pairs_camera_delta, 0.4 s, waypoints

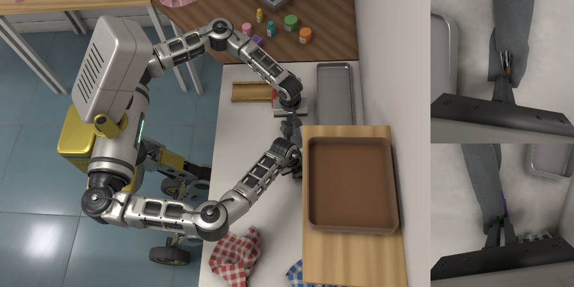R 288 83 1261, 46 31 83, 86 -40 -33, 10. L 267 -75 1367, 18 46 87, -98 3 19, 0. Base. Camera 1222, -17 -45 -88

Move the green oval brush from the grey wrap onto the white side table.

R: position x=+1 y=+6 z=-3 rotation rx=-0.1 ry=-0.2 rz=+0.1 grip=-2 | L: position x=+1 y=+1 z=+3 rotation rx=+0.1 ry=+0.0 rz=+0.0 grip=+1
